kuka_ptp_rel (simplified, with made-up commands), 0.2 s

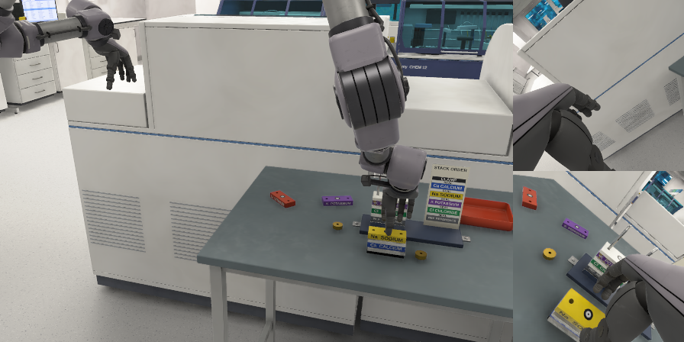R joints -29 21 86 30 -21 -11, 250 -406 82, 0 0 -100, 100 5 0, 52, tips 15 14 124, 24 82 126, 5 80 126, -14 79 122, -34 77 110. L joints -21 44 126 25 -62 28, 397 395 359, 0 0 -100, -100 0 0, 96, tips 15 12 123, 26 -105 124, 5 -106 125, -16 -106 122, -40 -102 103. Torso joints 788. Base. Camera -784 -376 628, 89 26 -38, 28 -96 -1

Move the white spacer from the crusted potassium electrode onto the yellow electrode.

R: PTP_REL {A1 -2.83, A2 2.20, A3 6.86, A4 -4.75, A5 -3.29, A6 7.52}
R: GRIP(59.3)
R: SET_thumb({thumb_x 0.0, thumb_y -1.0, thumb_z 0.0})
R: SET_index({index_x -0.4, index_y 0.3, index_z -1.0})
R: SET_middle({middle_x 0.0, middle_y -1.0, middle_z -0.9})
R: SET_ring({ring_x -0.3, ring_y 1.1, ring_z 0.0})
R: SET_little({little_x 0.1, little_y 0.9, little_z -0.8})
L: PTP_REL {A1 0.05, A2 0.03, A3 -0.02, A4 0.03, A5 -0.01, A6 0.00}
